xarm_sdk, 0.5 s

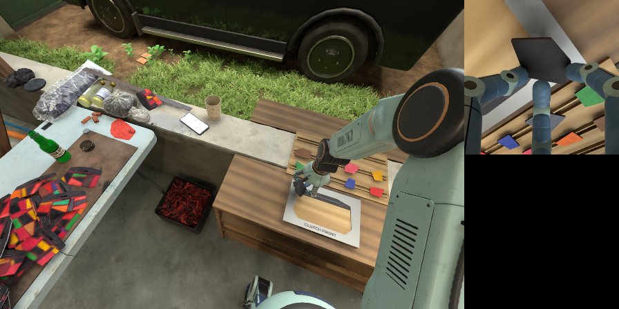R 448 104 77, 3 0 -100, 92 40 3, 28, tips 0 -25 146, 30 20 148, 5 -3 136. Base. Camera 33 239 808, 49 22 -84, 42 -91 0
arm.set_servo_cartesian([448.4, 103.8, 76.6, 178.4, 0.5, 113.5])
arm.set_gripper_position(167)
arm.move_thumb(0.0, -24.8, 146.4)
arm.move_index(29.8, 19.5, 148.3)
arm.move_middle(4.6, -2.8, 135.5)
base.move(0.0, 0.0, 0.0)

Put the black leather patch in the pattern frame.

arm.set_servo_cartesian([386.2, 92.5, 62.7, 179.8, 0.5, 149.9])
arm.set_gripper_position(77)
arm.move_thumb(0.0, -21.0, 145.1)
arm.move_index(26.6, 15.6, 147.3)
arm.move_middle(4.7, -2.3, 135.2)
